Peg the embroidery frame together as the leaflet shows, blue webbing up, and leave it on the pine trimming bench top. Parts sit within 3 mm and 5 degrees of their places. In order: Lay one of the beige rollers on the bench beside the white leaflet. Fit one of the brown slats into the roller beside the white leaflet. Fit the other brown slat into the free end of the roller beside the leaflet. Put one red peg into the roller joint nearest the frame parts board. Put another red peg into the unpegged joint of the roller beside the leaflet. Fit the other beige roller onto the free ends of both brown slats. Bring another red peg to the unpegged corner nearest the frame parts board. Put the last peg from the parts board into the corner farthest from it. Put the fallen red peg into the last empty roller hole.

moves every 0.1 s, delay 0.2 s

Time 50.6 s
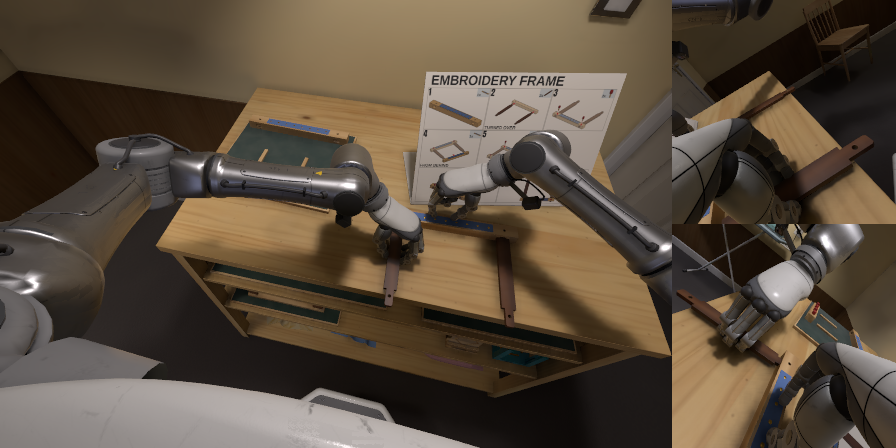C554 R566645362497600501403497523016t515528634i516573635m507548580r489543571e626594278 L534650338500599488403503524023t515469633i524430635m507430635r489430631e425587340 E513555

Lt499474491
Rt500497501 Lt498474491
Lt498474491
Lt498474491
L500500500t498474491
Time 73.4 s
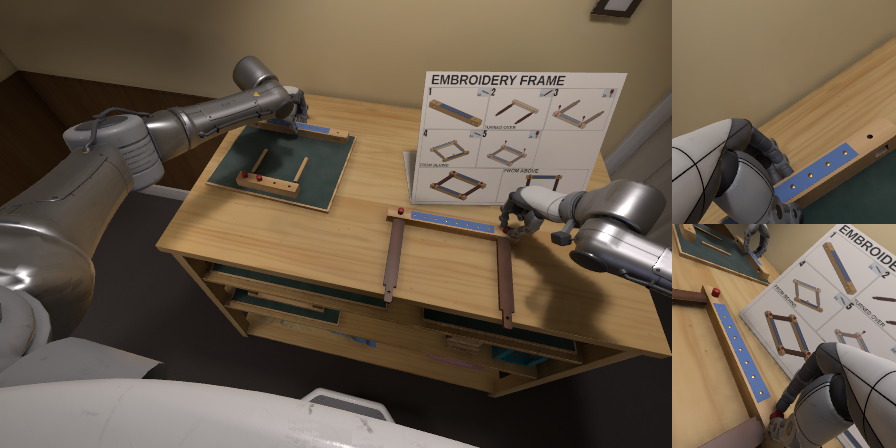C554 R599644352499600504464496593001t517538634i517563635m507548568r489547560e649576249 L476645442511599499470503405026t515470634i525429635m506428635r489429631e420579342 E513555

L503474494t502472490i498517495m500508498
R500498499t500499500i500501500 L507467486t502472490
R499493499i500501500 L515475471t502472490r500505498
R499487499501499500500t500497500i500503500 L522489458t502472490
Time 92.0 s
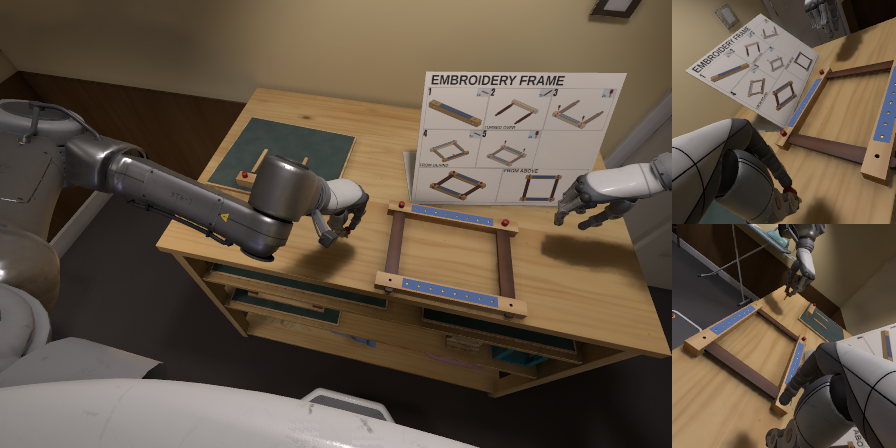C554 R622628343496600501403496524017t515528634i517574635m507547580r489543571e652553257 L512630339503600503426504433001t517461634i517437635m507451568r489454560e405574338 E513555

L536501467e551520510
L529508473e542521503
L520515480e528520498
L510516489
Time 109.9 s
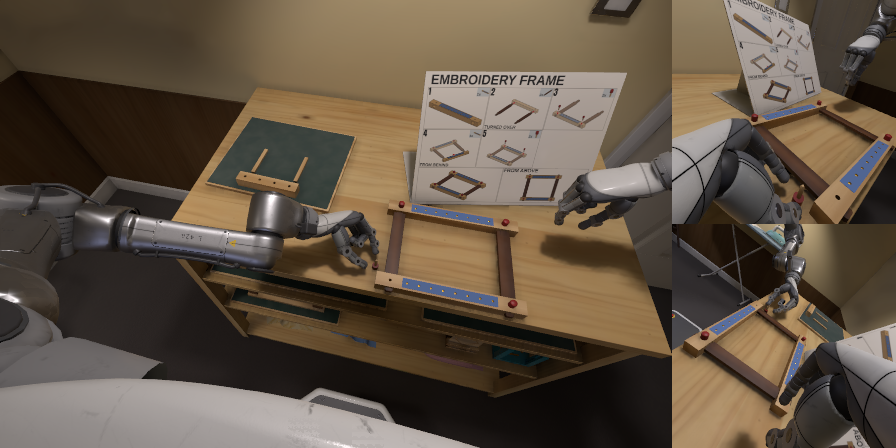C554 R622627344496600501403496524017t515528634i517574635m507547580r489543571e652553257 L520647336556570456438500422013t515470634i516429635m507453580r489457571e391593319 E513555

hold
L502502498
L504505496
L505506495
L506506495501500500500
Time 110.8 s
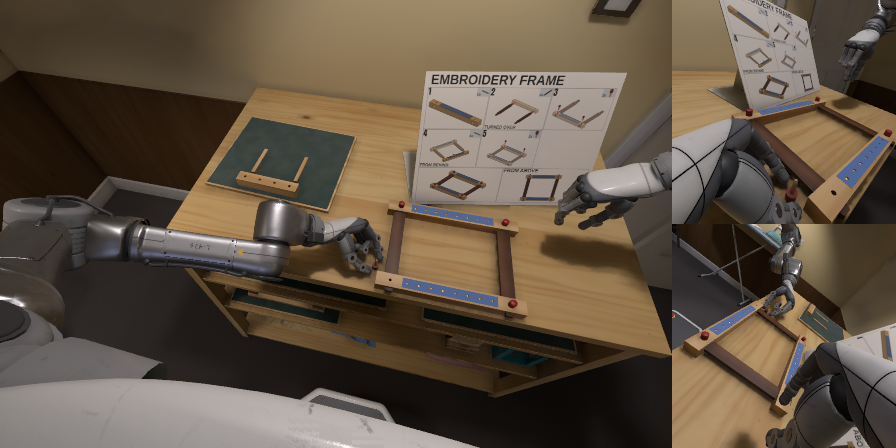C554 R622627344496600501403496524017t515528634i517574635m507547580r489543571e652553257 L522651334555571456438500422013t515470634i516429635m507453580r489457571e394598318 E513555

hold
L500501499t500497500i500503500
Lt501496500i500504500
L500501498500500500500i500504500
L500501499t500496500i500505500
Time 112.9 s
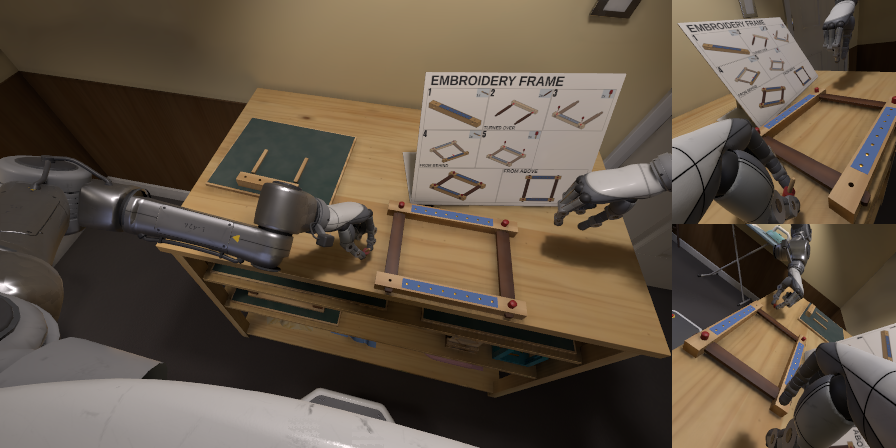C554 R622628344496600501403496524017t515528634i517574635m507547580r489543571e652554257 L517644339528594481429507430002t516464634i517438635m507453572r489455563e397585329 E513555

L496499503514504512500t500494499
L496499502514504512500
L495500502514504511500i500505499
L495500502514504511500r500500501
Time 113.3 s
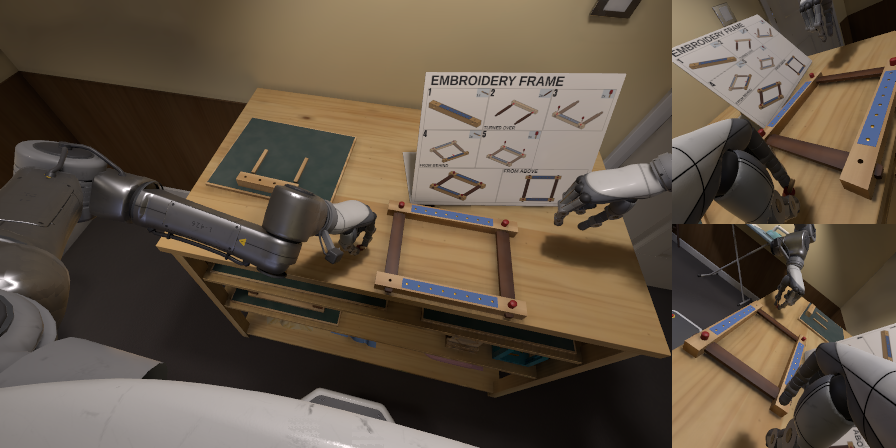C554 R622628343496600501403496524017t515528634i517574635m507547580r489543571e652554257 L515644341510599501424509436003t516464634i518438635m507452570r489455562e402583333 E513555

L495500503514504512500m500500501e517496511
L495501502514504512500i501507498e518496511
L495500502514504512500t501492498i502508497m500500499r500499499
L495500503514504512500t500494498i501507498
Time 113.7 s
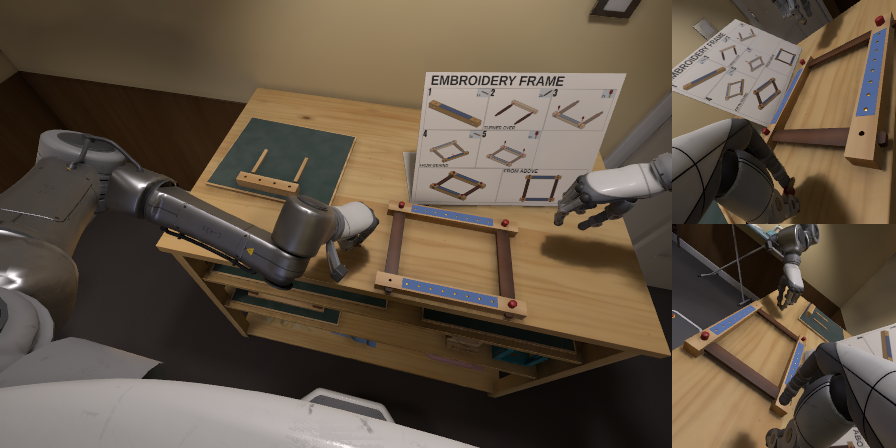C554 R622628343496600501403496524017t515528634i517574635m507547580r489543571e652554257 L512644344494597523419508442003t516463634i517438636m507452570r489455563e409582337 E513555

L495501503514504512500i501505498
L495502502514504512500t500494498
L494502502514504512500i501506498m500500501
L494503503514504511500
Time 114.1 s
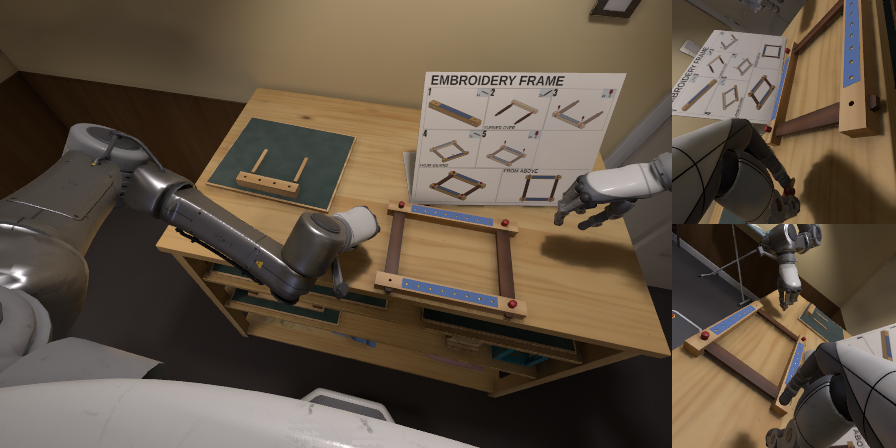C554 R621628343496600501403496524017t515528634i517574635m507547580r489543571e652553257 L510644346479588544414505449003t516464634i518438635m507452569r489454562e416583339 E513555

L495505503513504510500r500501501e516502504
L495507502511503509500i500506498e515502504
L496511501507502506500
L498514500503501503500
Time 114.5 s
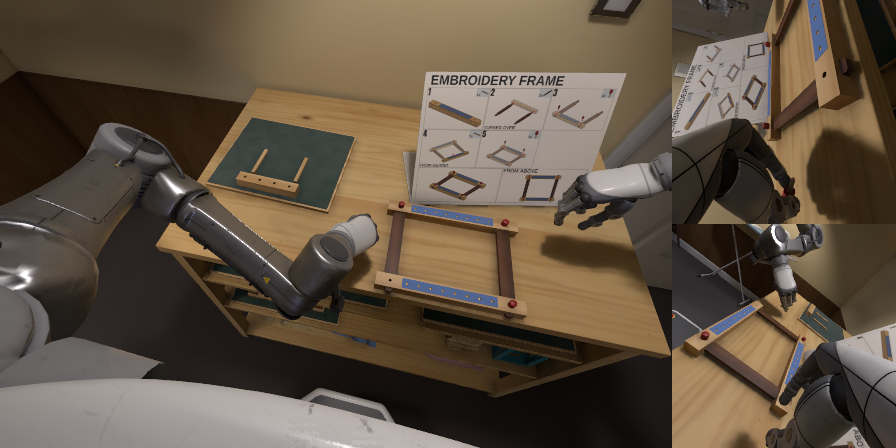C554 R621628343496600501403496524017t515528634i517574635m507547580r489543571e652553257 L507646348470573561411501455003t516464634i517438635m507452570r489454562e422584341 E513555

L499512499
L499507499
hold
hold
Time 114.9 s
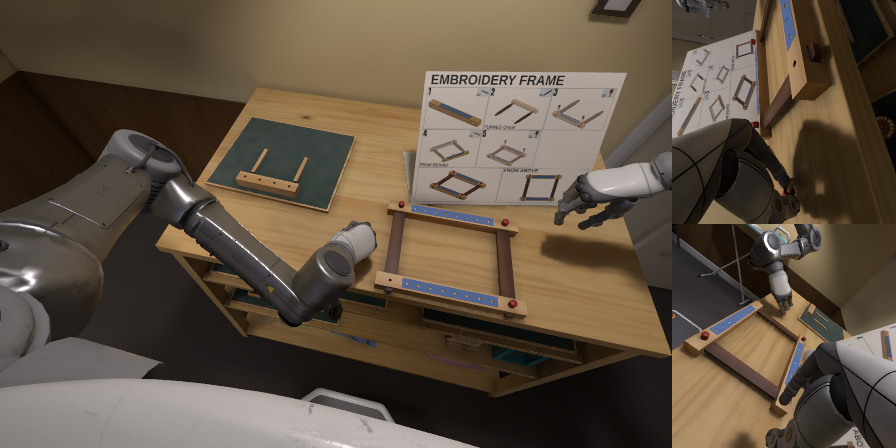C554 R621627343496600501403496524017t515528634i517574635m507547580r489543571e652553257 L507651349469571563410500456003t516464634i517438635m507452570r489455562e424587339 E513555

hold
Lt500497499i500503499
Lt500499500i500501500
Lt500501500i500499500
hold
Lt500501500i500499500
Lt500501500i500498500
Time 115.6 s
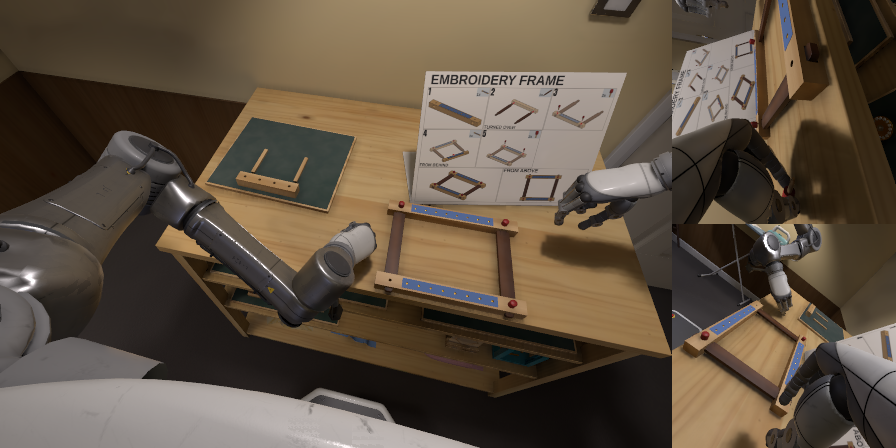C554 R621628343496600501403496524017t515528634i517574635m507547580r489543571e652553257 L507651348469571563410500456005t516465634i517437635m507452570r489455562e423587339 E513555

Lt499504500i499495500
Li499494500
Lt500502500m500501501r500500501
Lm500501505r500501505
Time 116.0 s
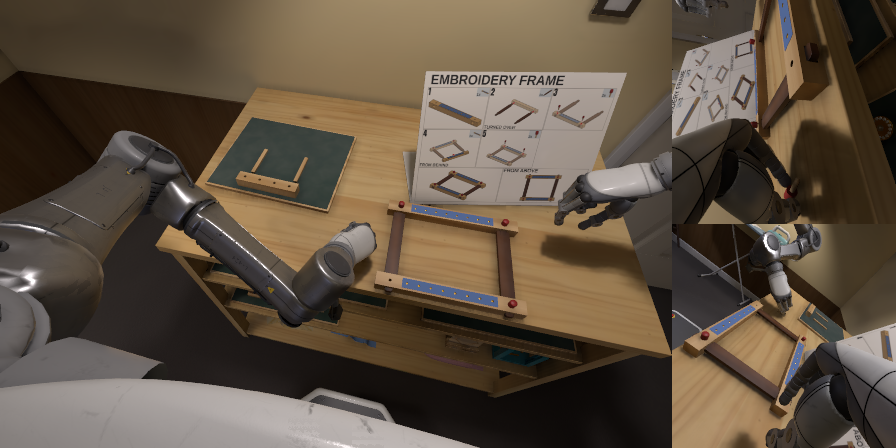C554 R621628343496600501403496524017t515528634i517574635m507547580r489543571e652553257 L507651348469571563410500456010t515468634i517433635m507452570r489455562e423587339 E513555

L499497500m500500505r500501506
L499493500m500500505r500501506
L499488499m500499504r500501504
L499483500m500500502
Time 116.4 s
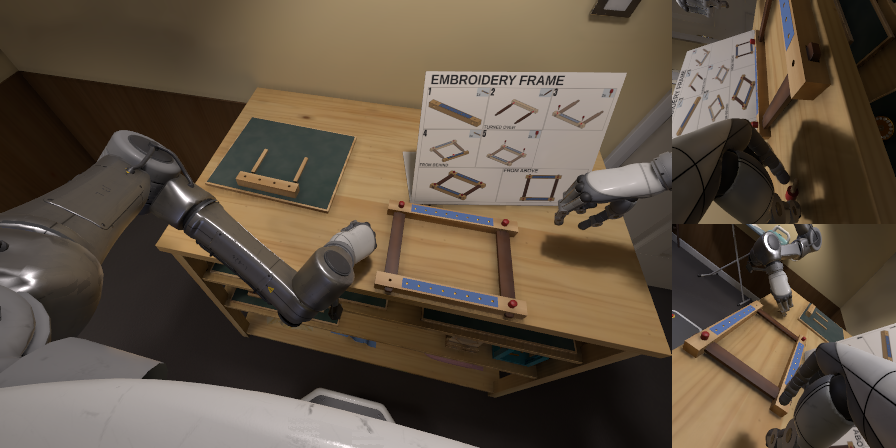C554 R621628343496600501403496524017t515528634i517574635m507547580r489543571e652553257 L507650349469571563410500456011t515469634i516430635m507452575r489456568e423587340 E513555

L498479502m500500502e499486506
L497476504m500500502r500500501e498483507
L496479504e497485505
L497485503m499500502
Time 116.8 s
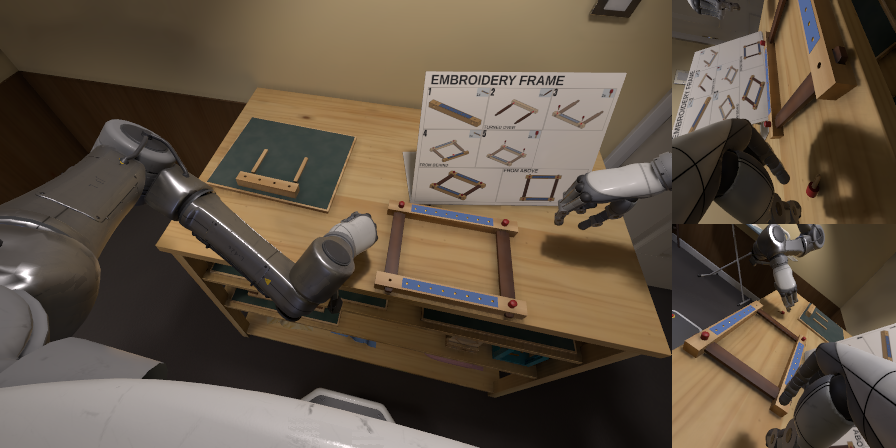C554 R621628344496600501403496524017t515528634i517574635m507547580r489543571e652553257 L506641350469571563410500456011t515468634i516430635m507453578r489457571e422581342 E513555

L497491502
hold
hold
hold
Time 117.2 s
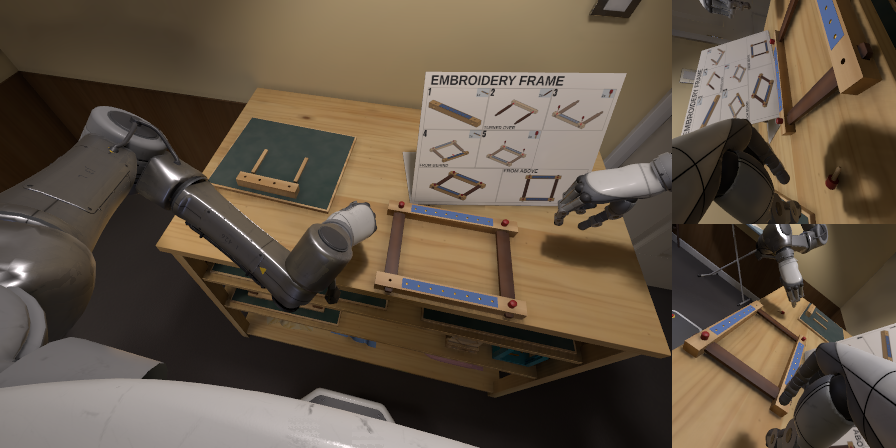C554 R621628343496600501403496524017t515528634i517574635m507547580r489543571e652554257 L506637351469571563410500456011t515468634i516430635m506453580r489457571e421579343 E513555

Lt500502500i500498500
Lt498510502i499488502
Lt496524502i499473502
Lt495531500i500468500
Lt495530497i500471497
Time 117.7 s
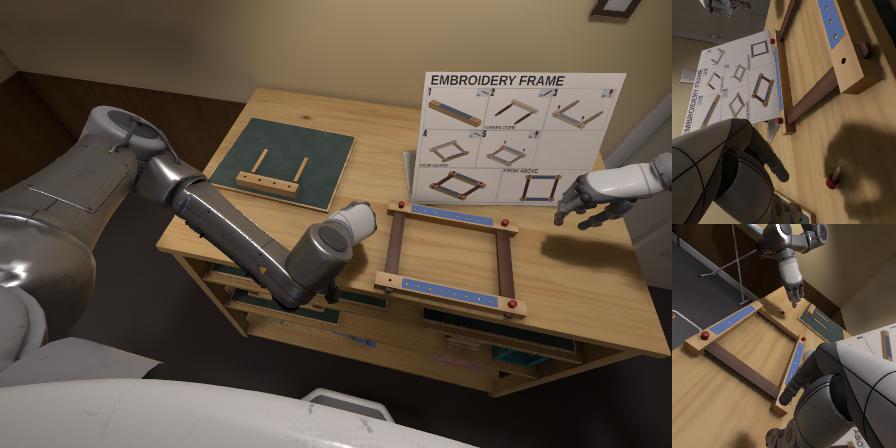C554 R621628343496600501403496524017t515528634i517574635m507547580r489543571e652553257 L506637351469571563410500456028t514479636i516417638m506452580r489457571e421579343 E513555

Lt497520497i501483497
hold
L499499499
hold
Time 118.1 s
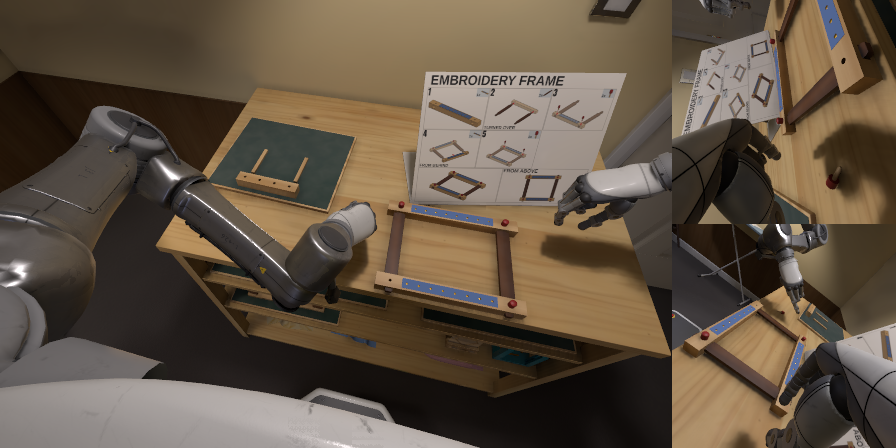C554 R621628343496600501403496524017t515528634i517574635m507547580r489543571e652553257 L506637351469571563410500456073t509509633i517389635m506452580r489457571e421579343 E513555

L499499499499500500500t501495501i500503501
L499500499497500499500t501492501i499507501
L499500500494500497500t502489500i500510500
L499500500490500494500t502490500i500510500
L498501500487500493500t502491499i500509498
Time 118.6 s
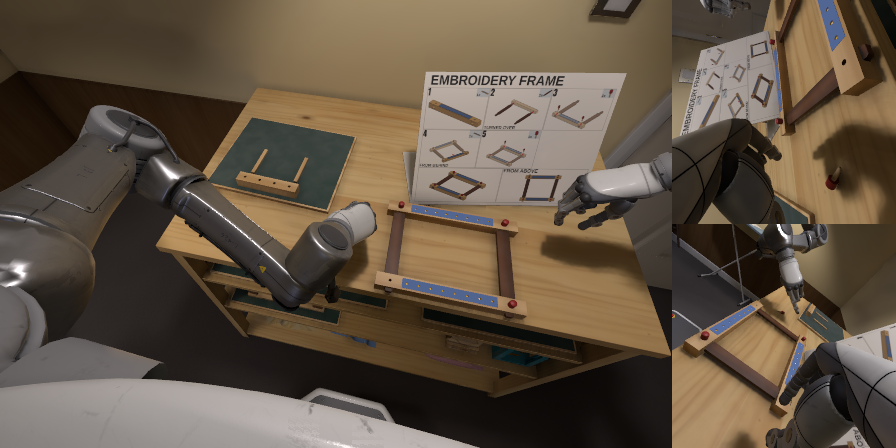C554 R621628343496600501403496524017t515528634i517574635m507547580r489543571e652553257 L506638351469573561410499456064t510503634i516395636m506452580r489457571e419578343 E513555

L498502501485500492500t502491496i500510496
L498502501484500492500t502490493i500510492
L497502501483500492500t503490490i500510490e479484497
L497502501483500491500t502490492i500509492
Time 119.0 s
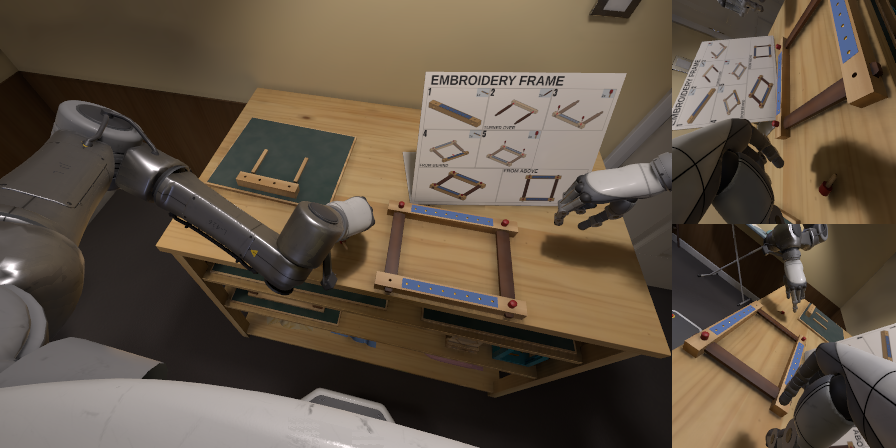C554 R621628343496600501403496524017t515528634i517574635m507547580r489543571e652553257 L506639351476585547410499456046t512492633i516407634m506452580r489457571e413575341 E513555

L498502501484500491500t502490495i501510496
L498502501484501491500t501492498i501510499
L498503501484501491500i501505500
L497504501483500492500i500505500
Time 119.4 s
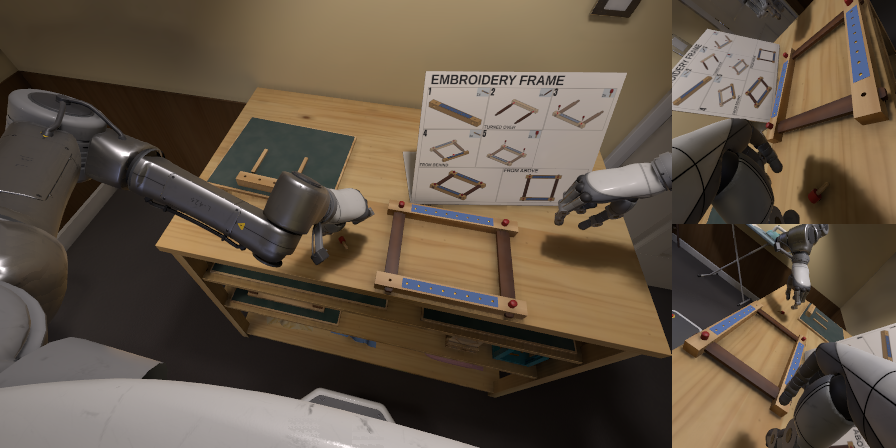C554 R622627343496600501403496524017t515528634i517574635m507547580r489543571e652553257 L506641350489597521410499456024t515478622i517422624m506452580r489457571e402568339 E513555

L497504502483500492500t500497500
L498503501484500492500t501495500i500503500
L498503501484500492500
L498504501483500491500t500498500i501504499e502482505
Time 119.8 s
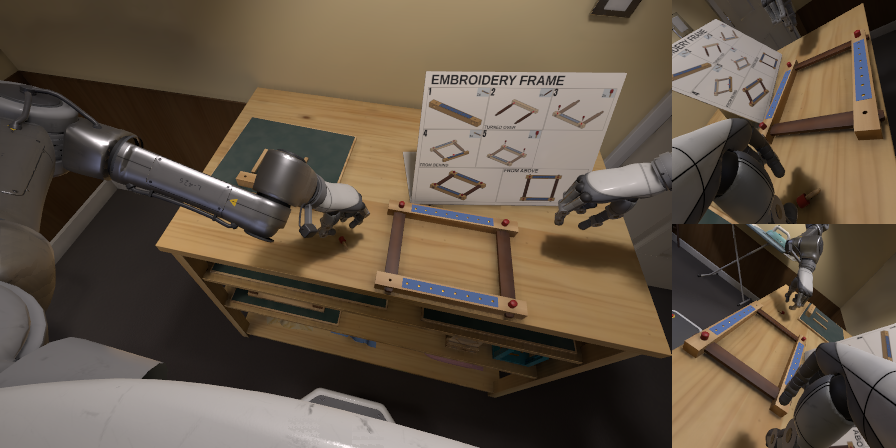C554 R622627343496600501403496524017t515528634i517574635m507547580r489543571e652553257 L506643350501600495410499457017t516473622i517427624m506453580r489457571e398563338 E513555

L498504501483500491500i500501500
L499504501484501492500t500499500
L500504499485501493500t500499500
L502505497485500493500
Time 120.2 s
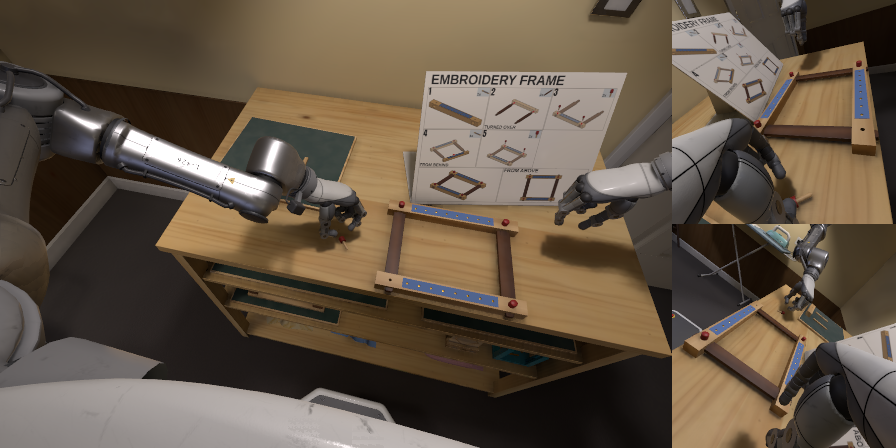C554 R622627343496600501403496524017t515528634i517574635m507547580r489543571e652553257 L506644349512596473409499458013t516470622i518429623m506453580r489457571e399557339 E513555

L499503500488499494500e575435529
L496500507492498497500
L497500502492500497500
L498503498490501495500e526503506
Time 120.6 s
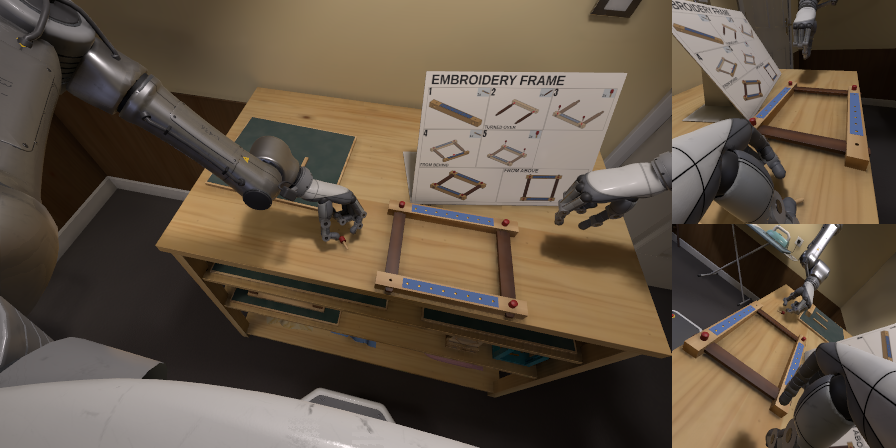C554 R621628343496600501403496524017t515528634i517574635m507547580r489543571e652553257 L506646349522585453409500458013t516470622i518428624m506453580r489457571e423533350 E513555

L498505498488501494500e515513504
L498505498489501495500e510516503
L499503499492500497500e506515502
L499501498496500498500
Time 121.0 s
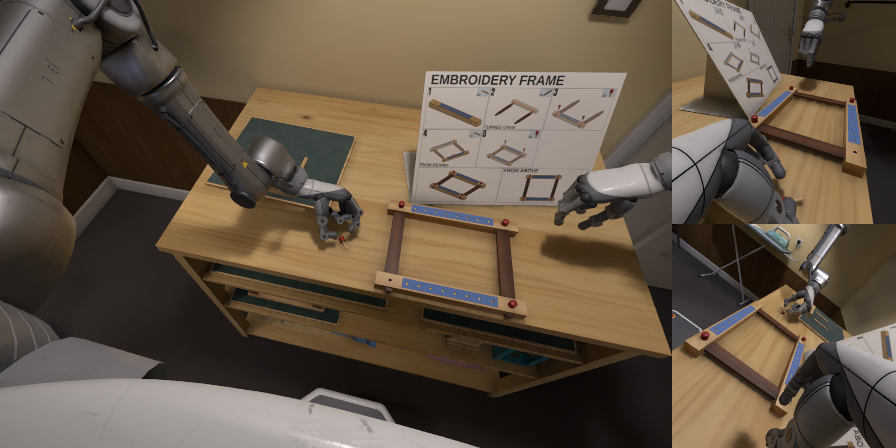C554 R621627343496600501403496524017t515528634i517574635m507547580r489543571e652553257 L506647349527576441409500458013t516469622i518428624m506453580r489457571e430535351 E513555

hold
hold
hold
hold
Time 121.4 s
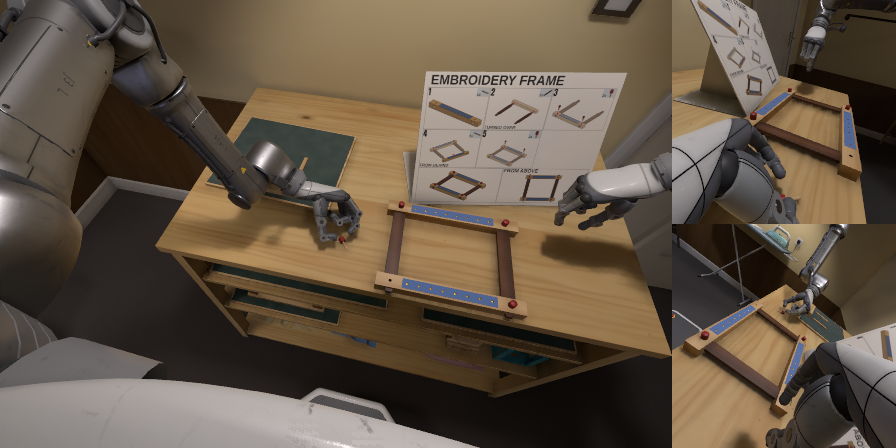C554 R621628343496600501403496524017t515528634i517574635m507547580r489543571e652553257 L506648349529571436409500459013t516469622i518428624m506453580r489457571e430538351 E513555

hold
hold
L500500499
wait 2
L499500500
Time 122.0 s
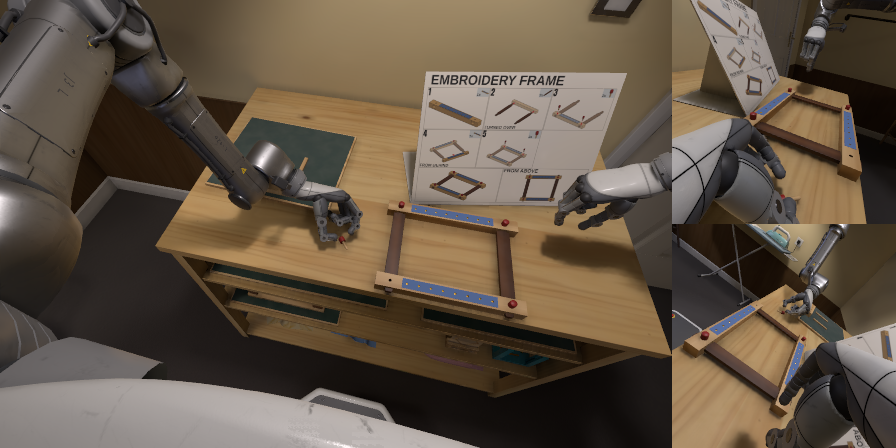C554 R621628343496600501403496524017t515528634i517574635m507547580r489543571e652553257 L506648349529571436409500459013t516469622i518428624m506453580r489457571e430538352 E513555

L499503500
L499507500500499500500e496511500
L498509500e493516499
L497510501e495516499
L499509500e497515499
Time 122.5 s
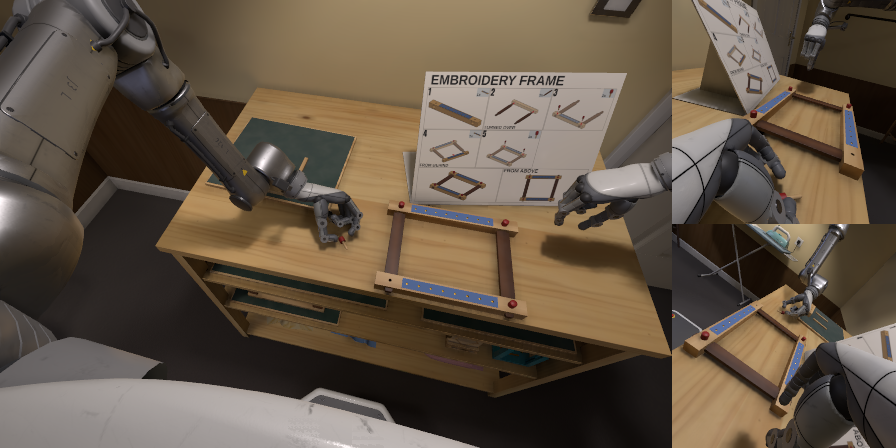C554 R621628343496600501403496524017t515528634i517574635m507547580r489543571e652553257 L506650349529571436409500458013t516469622i518428624m506453580r489457571e428542351 E513555

L499506499
L499502499500499499500
hold
hold
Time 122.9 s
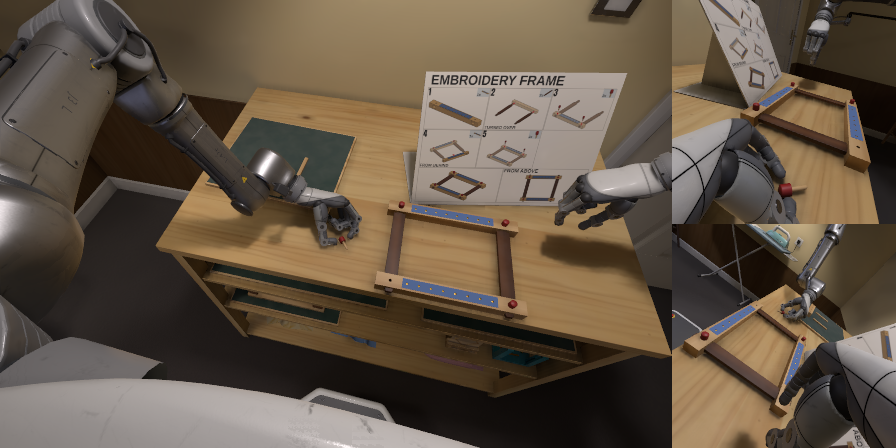C554 R621628343496600501403496524017t515528634i517574635m507547580r489543571e652553257 L506653350530571436409500458013t516469622i518428624m506453580r489457571e427546351 E513555

Lt500498500i500502500
Lt501495500i501505500
hold
Lt501495500i501506500
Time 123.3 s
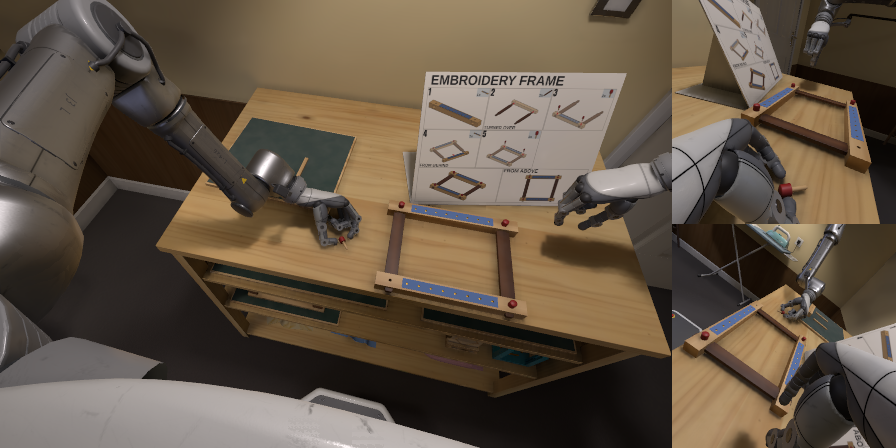C554 R621628343496600501403496524017t515528634i517574635m507547580r489543571e652553257 L506653350531571437410501457010t517468622i518430624m506453580r489457571e426546351 E513555

Lt501495500i500506500
Lt501495500i500506500
Lt501495500i500506499
Lt500498499i500503498
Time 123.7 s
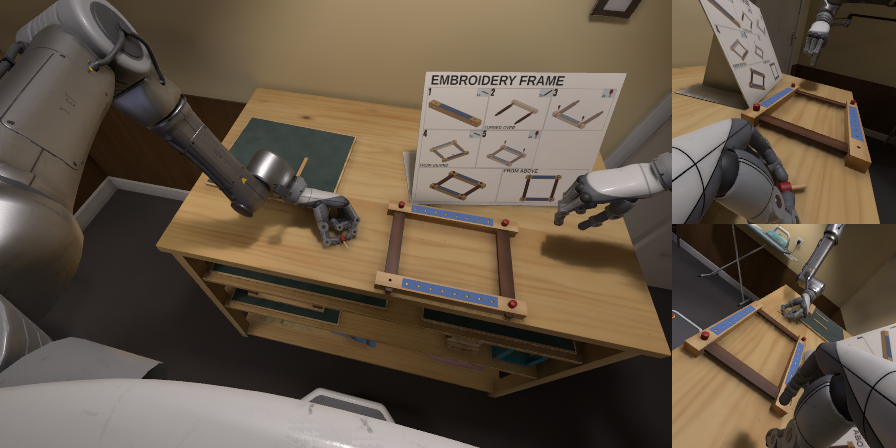C554 R621628343496600501403496524017t515528634i517574635m507547580r489543571e652553257 L506653350531571437410501457002t518462622i519436625m506453580r489457571e426546351 E513555

Lt500496498i501506497m500500497r500499497
Lt500496498r500500497
Lt500495499m500500497r500500497
Lt500495499m500500497r501500497
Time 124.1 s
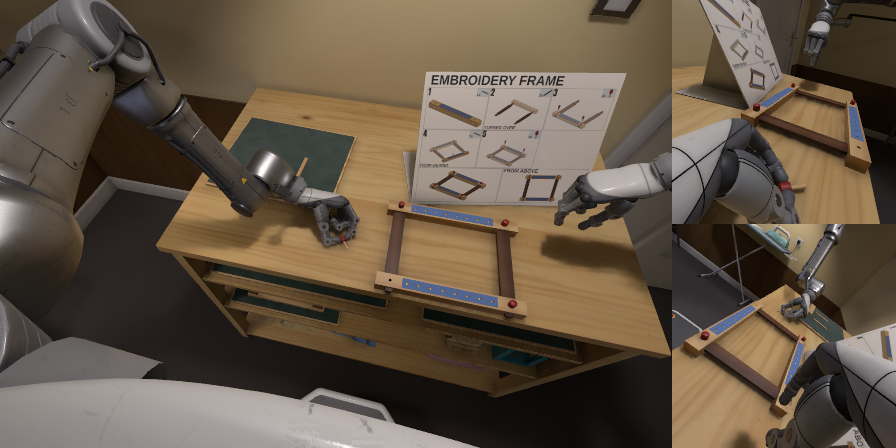C554 R621628343496600501403496524017t515528634i517574635m507547580r489543571e652553257 L506653350531571437410501457001t518462622i519437624m506453578r489456570e426546351 E513555

hold
Lt500495498m500500497r500500497
Lt500495498m500500497r500500497
L498497499
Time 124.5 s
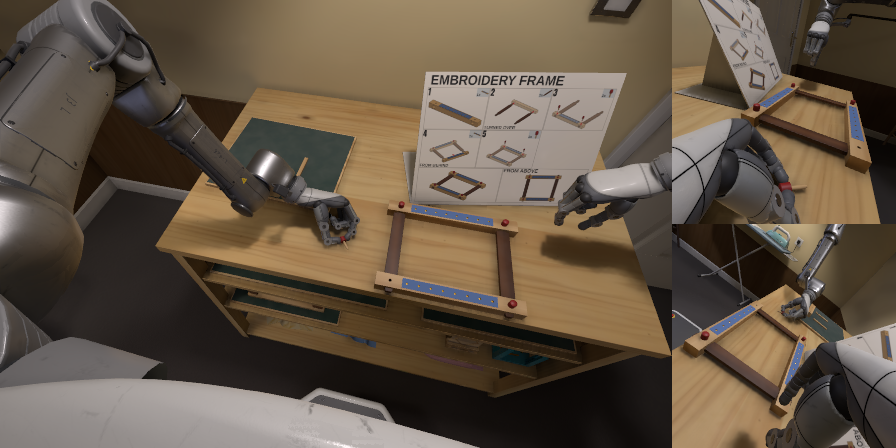C554 R621628343496600501403496524017t515528634i517574635m507547580r489543571e652553257 L506653350530571437409501457001t518462622i519437624m507453574r489456566e426546351 E513555

L499493499t500495499m500500497r500499497e497497499
L499490499t500496499m500499498e495497499
L499490499t500497499i501503499m500500499r500499499e495498499
L499490499t500497499m500500501r500500501e496497499
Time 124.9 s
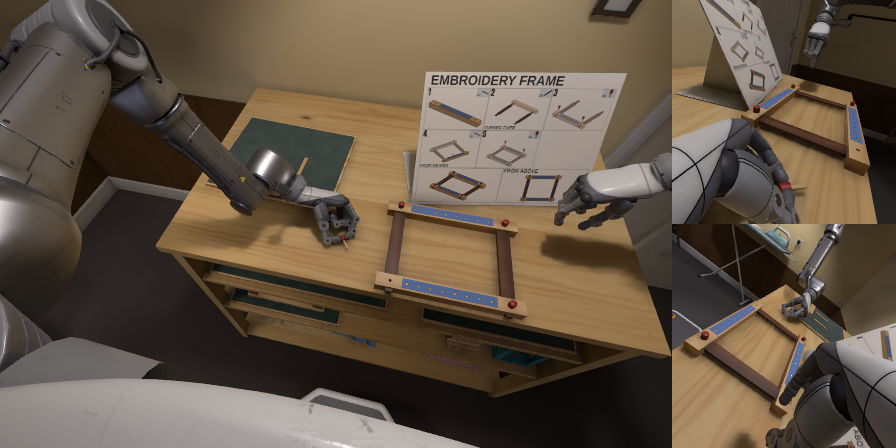C554 R621628343496600501403496524017t515528634i517574635m507547580r489543571e652553257 L506651350530571436410500457001t518462622i519437624m507452571r489455563e424545350 E513555

L499490499t500497499m500500502r500500502e495498499
Lm500500502
hold
hold
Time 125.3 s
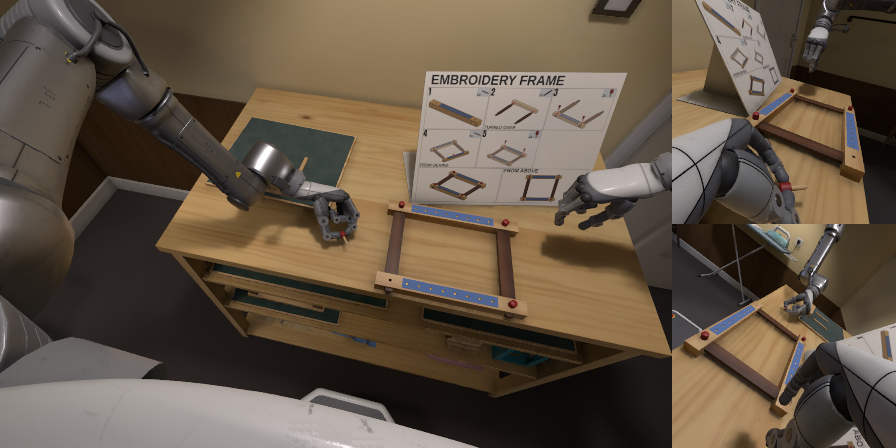C554 R621627343496600501403496524017t515528634i517574635m507547580r489543571e652553257 L506648350530571436410500457001t518462622i519437624m507452572r489455564e422543350 E513555

L499499499
L499498499
L499493499e499498500
L500486499501500500500e493494499
L502476496505501502500e487484496
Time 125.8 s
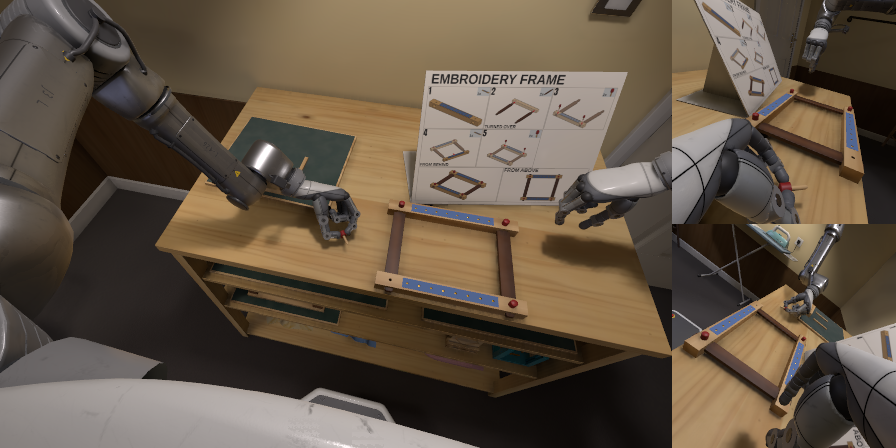C554 R621627343496600501403496524017t515528634i517574635m507547580r489543571e652553257 L506647349530571436410500457001t518462622i519437624m507452573r489455564e421542349 E513555

L504469492509501503500e484477494
L507472489513501504500
L509478487515501505500
L510484486516501506500t500496499i500504498r500500501
